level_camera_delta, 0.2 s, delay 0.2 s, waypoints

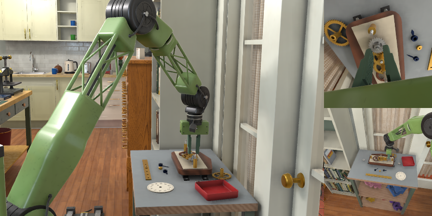R 135 437 1478, -1 100 0, -99 -1 -10, 22. Base. Camera 526, 0 16 99, 100 -1 0

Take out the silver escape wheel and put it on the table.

R500522500500500499500 B500500500
